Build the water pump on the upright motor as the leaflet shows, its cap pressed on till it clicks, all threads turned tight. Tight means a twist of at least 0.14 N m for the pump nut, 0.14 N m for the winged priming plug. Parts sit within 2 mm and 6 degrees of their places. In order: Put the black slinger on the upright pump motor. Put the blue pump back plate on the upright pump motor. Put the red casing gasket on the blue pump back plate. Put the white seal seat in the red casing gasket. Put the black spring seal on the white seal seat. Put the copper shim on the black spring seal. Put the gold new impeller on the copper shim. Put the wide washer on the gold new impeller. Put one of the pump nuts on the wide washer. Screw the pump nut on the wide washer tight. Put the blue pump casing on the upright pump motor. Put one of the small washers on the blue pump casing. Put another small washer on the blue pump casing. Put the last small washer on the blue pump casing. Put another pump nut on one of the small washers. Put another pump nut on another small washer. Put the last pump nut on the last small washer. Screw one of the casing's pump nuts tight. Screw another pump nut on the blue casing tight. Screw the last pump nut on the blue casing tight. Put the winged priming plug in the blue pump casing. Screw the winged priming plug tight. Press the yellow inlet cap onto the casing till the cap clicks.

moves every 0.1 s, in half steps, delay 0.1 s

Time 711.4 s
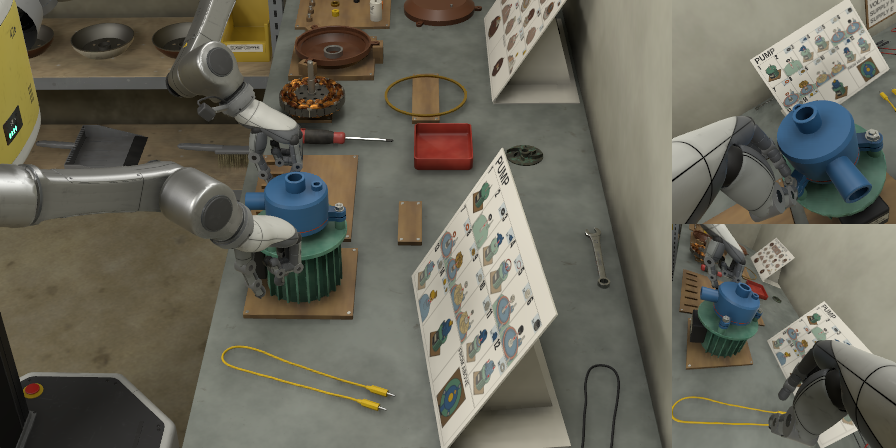C536 R463757564500600500575500567009t516532634i517569636m507547581r489544571e373673508 L461771650502599487402500483003t516463633i519435634m507453577r489457568e440689736

L494500498500404500500t499498500i498499500m500500503r500500502
L494498498502402500500t500489497i500509497m500500499r500500499e517516408
L494498500502410500500t502479493i503519494m500500496r500500497
L496498500504442500500t503472488i505525489r500500497
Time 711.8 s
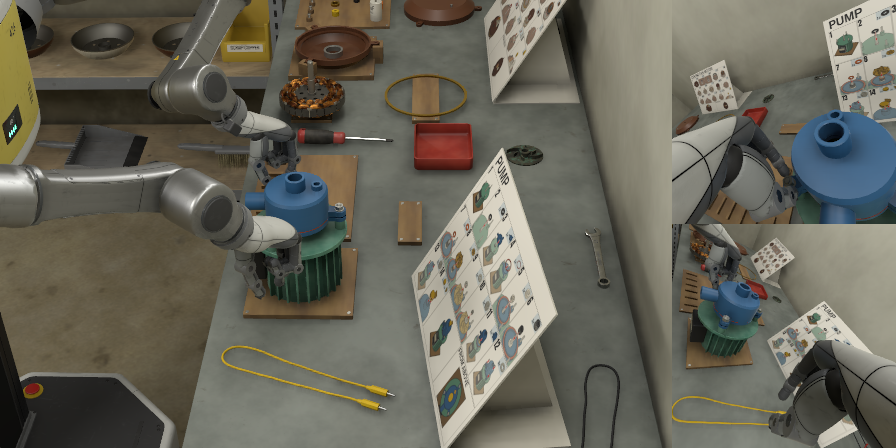C536 R463757564500600500575500567009t516532634i517569636m507547581r489544571e373674508 L461771650508599490429499430001t517462633i517436633m507453578r489457569e443693719

L498498502504484500500t504467484i506530485m500500497r500500497
L498498504502534500500t503468484m500500497r500500497
L500498506500574500500t504467483i506531484m500500497r500500497e493480558
L500498506498594500500t504467483m500500497r500499497
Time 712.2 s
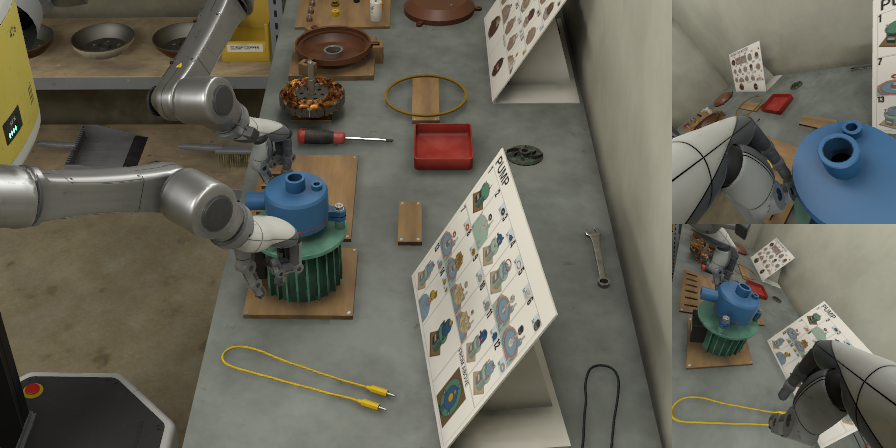C536 R463757564500600500575500567009t516532634i517569636m507547581r489544571e373674508 L461771650507599490423500437000t517460633i517437633m507453573r489456565e443692722

L502498504498598500500t504468484i506529485m500500497r500499497e481482588
L502498504498598500500t503469485i505528486m500500497
L500498502498592498500t502477491i504521491
L500498502498558498500t501492498i502507498m500500501r500500501e483496556
